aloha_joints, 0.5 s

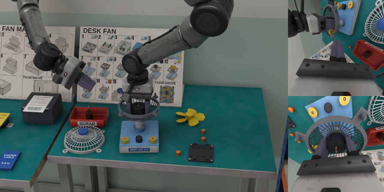R joints 38 24 -126 95 22 -56 -115, 163 -123 122, 0 0 -100, -72 70 0, 49. L joints -3 29 -99 94 -75 -46 4, 57 5 190, 55 -63 -54, -36 41 -84, 0. Torso joints 730. Base. Camera -536 -1153 873, 50 71 -49, 81 -59 -3
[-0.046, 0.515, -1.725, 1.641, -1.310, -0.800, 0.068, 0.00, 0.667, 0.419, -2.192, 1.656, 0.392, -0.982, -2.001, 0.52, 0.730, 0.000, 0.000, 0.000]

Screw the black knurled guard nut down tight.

[-0.046, 0.514, -1.725, 1.640, -1.309, -0.800, 0.068, 0.00, 0.442, 0.517, -1.850, 1.654, 0.335, -1.071, -1.352, 0.42, 0.730, 0.000, 0.000, 0.000]
